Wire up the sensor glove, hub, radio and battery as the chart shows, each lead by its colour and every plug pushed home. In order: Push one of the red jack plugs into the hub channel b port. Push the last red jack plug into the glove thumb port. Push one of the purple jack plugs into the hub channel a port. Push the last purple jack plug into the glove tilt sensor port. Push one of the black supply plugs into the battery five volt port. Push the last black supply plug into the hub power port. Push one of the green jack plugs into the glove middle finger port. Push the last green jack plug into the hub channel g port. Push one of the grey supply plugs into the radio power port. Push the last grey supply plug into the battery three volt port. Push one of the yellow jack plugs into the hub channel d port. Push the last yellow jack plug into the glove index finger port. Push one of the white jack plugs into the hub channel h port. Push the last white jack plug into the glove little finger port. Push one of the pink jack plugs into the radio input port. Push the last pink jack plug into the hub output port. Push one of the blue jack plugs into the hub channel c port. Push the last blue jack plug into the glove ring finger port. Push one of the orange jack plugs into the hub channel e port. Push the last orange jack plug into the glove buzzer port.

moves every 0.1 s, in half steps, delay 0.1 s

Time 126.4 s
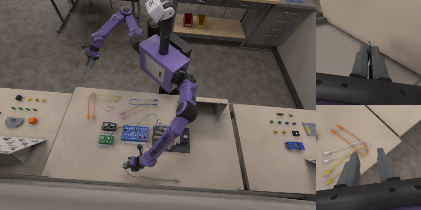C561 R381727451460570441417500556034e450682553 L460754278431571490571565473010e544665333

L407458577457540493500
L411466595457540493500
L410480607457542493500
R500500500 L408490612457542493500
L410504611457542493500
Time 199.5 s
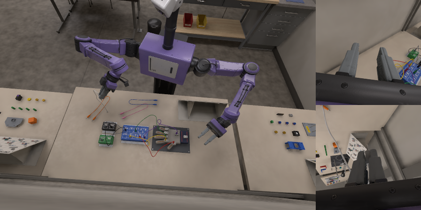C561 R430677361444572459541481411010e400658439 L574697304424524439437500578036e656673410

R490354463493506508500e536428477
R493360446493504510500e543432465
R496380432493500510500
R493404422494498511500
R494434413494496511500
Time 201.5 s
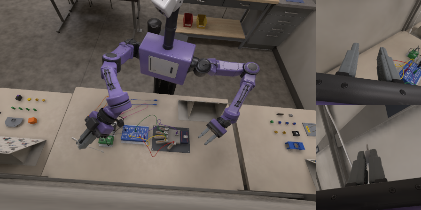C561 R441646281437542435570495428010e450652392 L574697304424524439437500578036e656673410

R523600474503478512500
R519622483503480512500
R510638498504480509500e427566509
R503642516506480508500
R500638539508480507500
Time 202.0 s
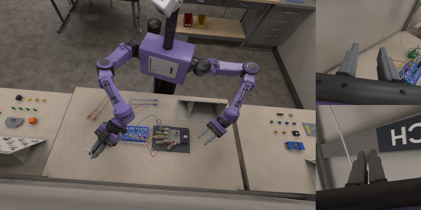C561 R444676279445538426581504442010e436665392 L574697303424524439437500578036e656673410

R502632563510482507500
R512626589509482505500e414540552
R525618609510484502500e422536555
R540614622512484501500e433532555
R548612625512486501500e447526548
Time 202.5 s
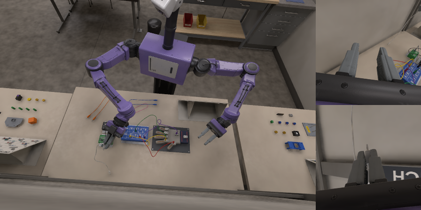C561 R450704302455542421589511455010e417674404 L574697304424524439437500578036e656673410

R552612624513486499500e461524540
R554612618514488496500e470526531
R556610613514488496500e482530519
R555610607515490495500e492532510
R547608599515492493500e492538510
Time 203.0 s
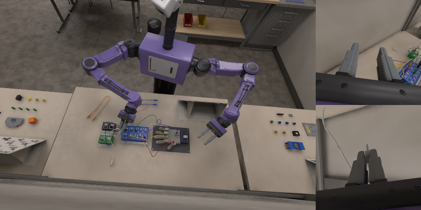C561 R462729328464551422593512465010e410681411 L574697304424524439437500578036e656673410

R539608590516494491500
R529606575515494489500
R521602556516496486500
R515600537517498484500e499546512
R508598523519500483500e501550513
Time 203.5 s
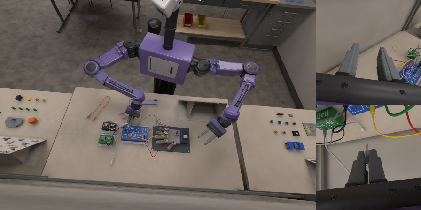C561 R468751342472562427595507470010e410690413 L574697304424524439437500578036e656673410

R505592511518502481500e500550515
R502584505516502482500
R502568504511502486500
R501548502
R501528502
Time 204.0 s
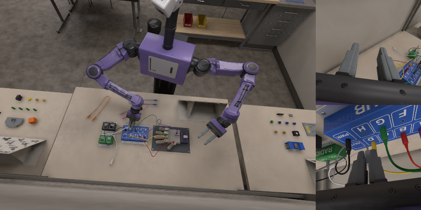C561 R468769344478572434595500469010e410699415 L574697304424524439437500578036e656673410

R500516500
hold
hold
hold
R497504499
R497508499
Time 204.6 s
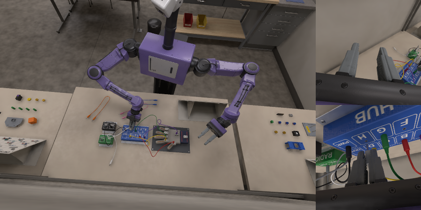C561 R468771343479572434595500469010e411700415 L574697304424524439437500578036e656673410

R497512499
R500510500
R500510500
R500510500
hold
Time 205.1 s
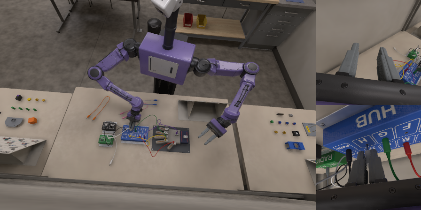C561 R468773343479572434595500469010e411701415 L574697304424524439437500578036e656673410

hold
hold
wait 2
R498512501
R498520501
R498526501e505518502
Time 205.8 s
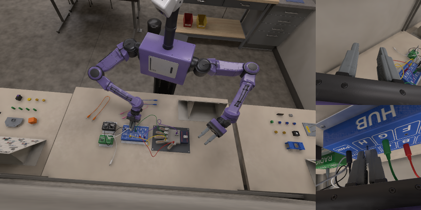C561 R468774344479572434595499469010e411702415 L574697304424524439437500578036e656673410

R498526501
hold
hold
R498514501
hold
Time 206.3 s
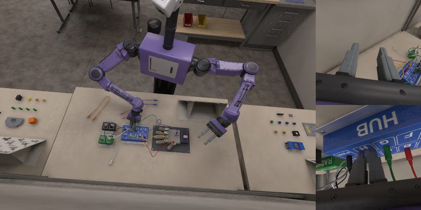C561 R468776344478571433595500469010e412703415 L574697304424524439437500578036e656673410

hold
R498506501
R498498501
hold
hold
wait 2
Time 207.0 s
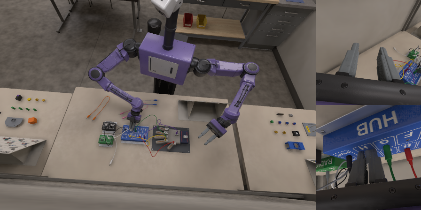C561 R468776344479572434595499469010e412703415 L574697304424524439437500578036e656673410

R500500500501500502510
R500500500501500502509
hold
hold
hold
R500494504
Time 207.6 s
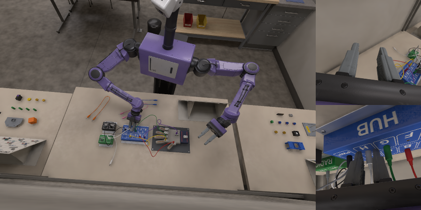C561 R468776344478572434595500469019e412703415 L574697304424524439437500578036e656673410

R502486510
R505472522
R510460531
R514448540e487480510
R513440544
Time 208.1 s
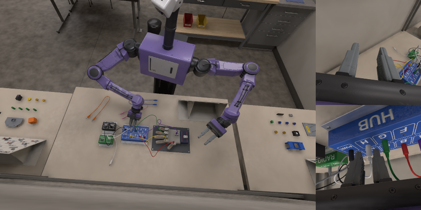C561 R470769349478572434595500469019e410699416 L574697304424524439437500578036e656673410

R514430542
R512420536
R509408525e486456504
R506400517e487454506
R501398508e489450505
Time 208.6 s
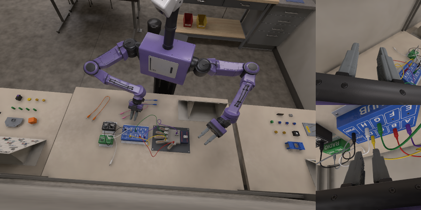C561 R472748357479572434595500469019e406690418 L574697304424524439437500578036e656673410

R502406504e491456504
R500428500e495464502
R499452498
R499476498
hold
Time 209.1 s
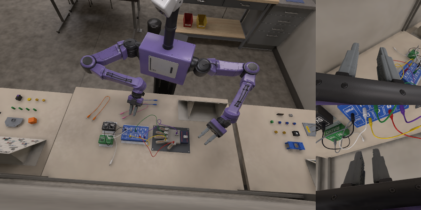C561 R472735357478572434595500469019e405683418 L574697304424524439437500578036e656673410

hold
hold
B500500504
B500500518
R502500499 L503500501 B500500537
B500500553
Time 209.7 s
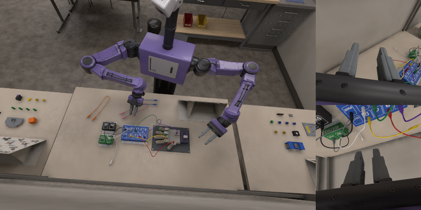C561 R475735355480572434596500472019e407683412 L578697305427524437435500576036e658673416

L507500501 B500500561
B500500560
B500500551
B500500535
B500500515
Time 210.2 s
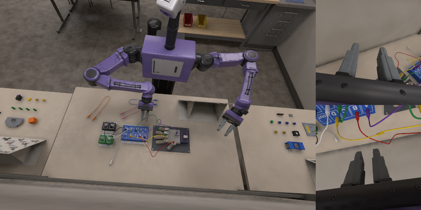C561 R497735346494572431600500492019e418683389 L608697318441524423421500561036e663673441

R496500500 L493500499
L495500498
hold
hold
hold
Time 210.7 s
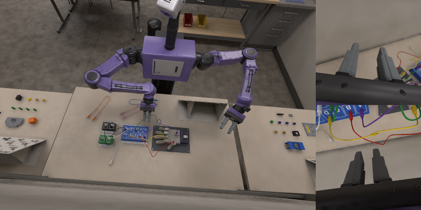C561 R498735345495572431600500493019e418683389 L609697319442524423420500560036e664673441

R500466500
R500436500
R500440500
hold
R500494500
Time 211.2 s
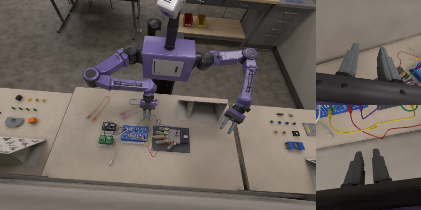C561 R498726346495572431600500493019e417678389 L609697319441524423420500560036e664673441

hold
hold
hold
B493500494
B482500483
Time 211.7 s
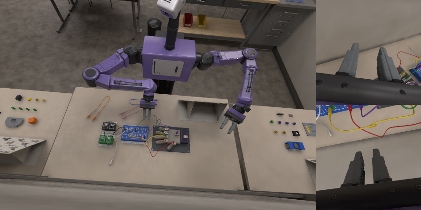C561 R498726345495572431600500493019e417678391 L609697319441524423420500560036e664673442

B469501470
R497496512 L496494511 B458502458
B448502449
L496496506 B441503444
R501498502 B436503439
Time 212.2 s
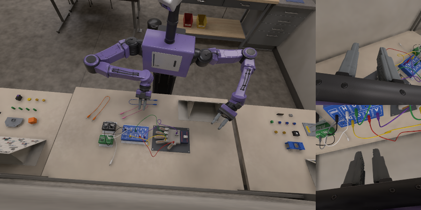C561 R485726372485572433598500479019e412678432 L592697329431524431429500571036e663673444

B434504437
B435504438
B439503442
B446503449
B455502457
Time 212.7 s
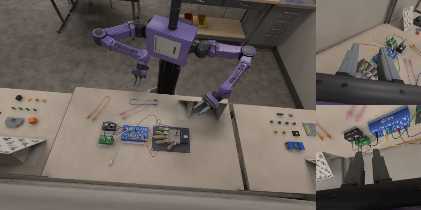C561 R474726417471572437591500458019e415678491 L568696353418524448447500585036e663673448

B466502467
L501504493 B478501481
B491501492
R499502492 B502501494
L499504494 B511500485
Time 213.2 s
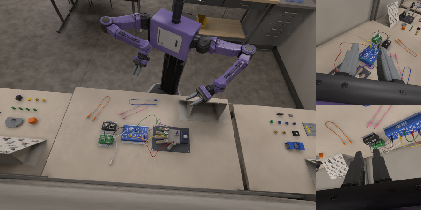C561 R473726435465572440587500450019e419678509 L561696363414524455454500589036e663673448

B519500472
R496502500 L494500496 B526500461
B533499451
L493500499 B539498441
B545498435
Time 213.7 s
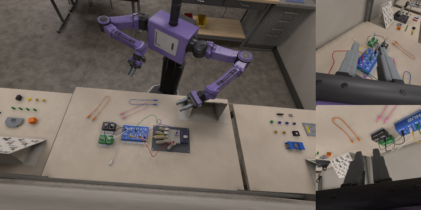C561 R453726434457572446579500438019e411678515 L531696350408524468467500595036e644673421

B550497429
R496502500 L495502498 B554496423
B557496418
B558495418
B559495416
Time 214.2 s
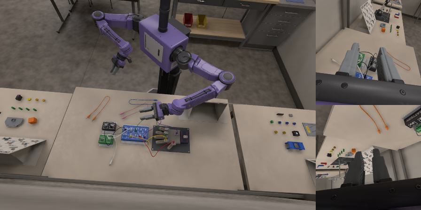C561 R421726439445572458561500421019e398678531 L475697338403524492491500600036e597673376

B559495417
B558495420
B555495423
L502498504 B552496430
B547497437
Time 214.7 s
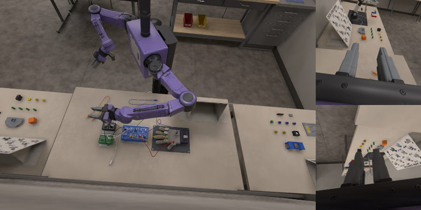C561 R385726457435572476535500406019e391678550 L406697344405524521521500598036e536673345

B542497443
B536497450
R504498500 B530498461
L504498500 B522499472
B514499482
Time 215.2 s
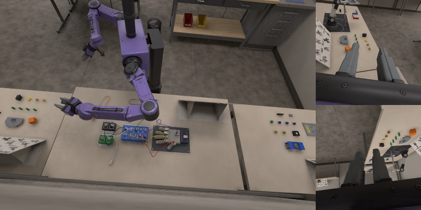C561 R365726473432572488517500402019e388678562 L365697359411525538539500592036e496673335

L509498496 B507499491
R505496498 B502499499
B500499507
L502498499 B500499514
B501499521
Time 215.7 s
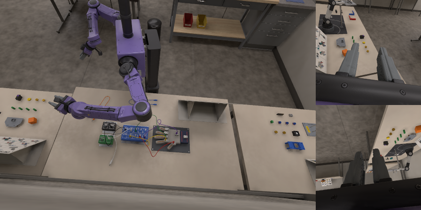C561 R363726472432572488517500401019e385678561 L364697358411524538539500592036e496673335

L499500498 B501499528
B501499535
R502500499 B502499542
R504500498 B503499548
L502500499 B503499554
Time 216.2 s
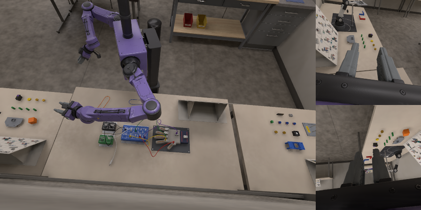C561 R362726459434572481528500404019e373678548 L376697345407524527528500596036e512673338

R499500498 B503499559
L502500499 B503499564
B503499569
R502500499 B503499573
L502500499 B504499577
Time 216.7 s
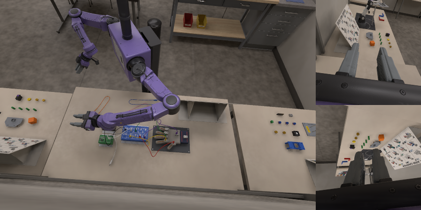C561 R366726429441572464552500414019e355678520 L409697323403524503503500600036e541673350

L502500499 B505499580
B505499584
B504499586
B504499588
R503498501 B505499588
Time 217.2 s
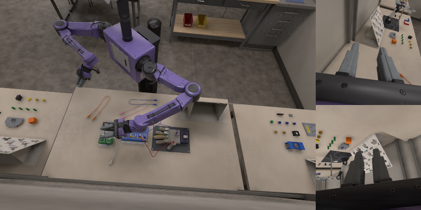C561 R378726401453572450573500431019e343678481 L448697310406524477476500597036e570673374

B505499590
B505499590
B505499589
B506499588
B505499587
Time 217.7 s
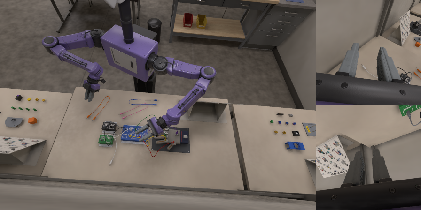C561 R402726373471572437591500458019e343678438 L497697308418524449447500585036e593673408

B505499585
B505499581
B505499577
B505498574
B505498569
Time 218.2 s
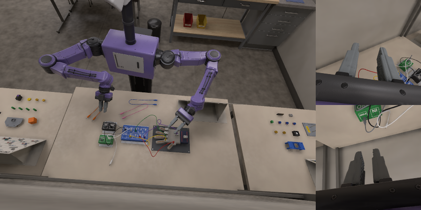C561 R431726355490572432599500486019e355677400 L540697321436524427425500566036e603673443

B504498565
R498500501 B504498560
L498500501 B503498553
B503498547
B503498541
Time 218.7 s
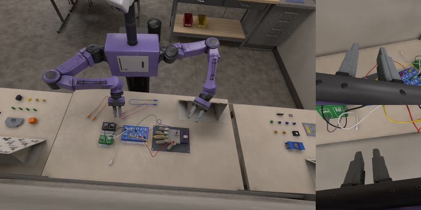C561 R455726347505572431600500508019e370678376 L569697338454524415412500548036e604673469

L497498499 B503498534
R497500499 B502498528
B501498521
B501498513
L497500499 B501498506
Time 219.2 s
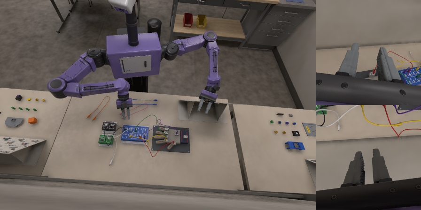C561 R467726345512572432598500518019e378678367 L582697348463524410408500538036e603673481

hold
hold
hold
hold
B500500500
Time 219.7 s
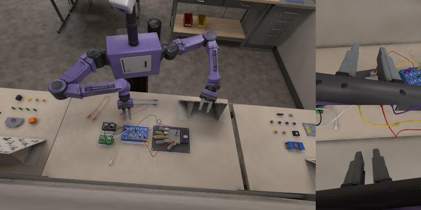C561 R468726345513572432598500519019e379678366 L582697348464524410407500537036e603673481

R500506500e500506500 L500506500e500506500
R500522500e500522500 L500522500e500522500
R500540500e500538500 L500540500e500538500
R500554500e500550500 L500552500e500550500
R500556500e500554500 L500556500e500554500
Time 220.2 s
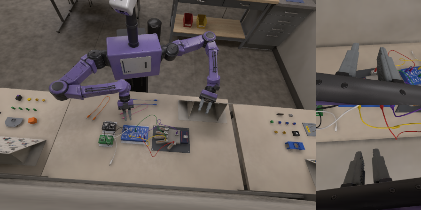C561 R468733345513572432598500519019e379683366 L582703348464524410407500537036e603678481

R500550500e500552500 L500552500e500554500
R500536500e500542500 L500536500e500542500
hold
L498504501
hold
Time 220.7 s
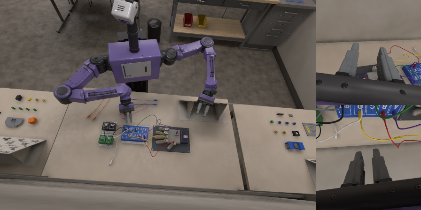C561 R468740345513572432598500519019e379691366 L582710348464524410407500537036e603686481

hold
hold
R500488500500500500517
R500478500
R500478500
